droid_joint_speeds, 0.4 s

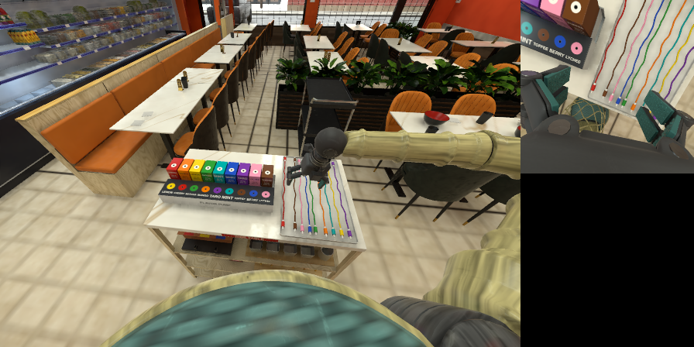R joints 108 72 69 137 80 73 79, 560 -275 1152, 24 8 -97, -21 -97 -13, 112. Torso joints 836. Base. Head -11 46. Camera 129 -17 1685, 68 -13 -72, -19 -98 0

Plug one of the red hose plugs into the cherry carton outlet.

[-0.09, 0.08, 0.06, 0.08, 0.26, 0.33, 0.09, 0.00, -0.001, 0.000, 0.000, 0.000, 0.00, 0.00]
